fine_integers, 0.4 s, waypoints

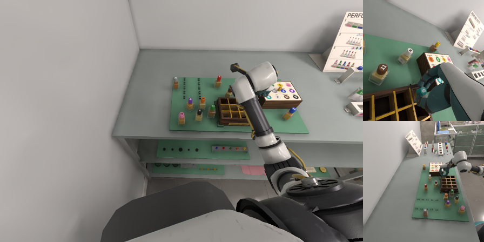R 447 -462 81, 1 -3 -100, 53 -85 3, 20, tips 15 30 124, 24 63 125, 6 67 125, -10 42 56, -22 42 51. Base. Camera 79 -26 579, 55 -16 -82, -28 -96 1
44714,-46192,8136,29936,8504,73,2004,1485,2985,12449,2400,6299,12515,608,6678,12465,-1001,4241,5619,-2174,4179,5107,0,0,0

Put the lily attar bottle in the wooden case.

44690,-46137,9749,29871,8773,75,2179,1486,2817,12451,2397,6459,12511,618,6504,12563,-1001,4041,6219,-2094,3889,5741,10,12,4
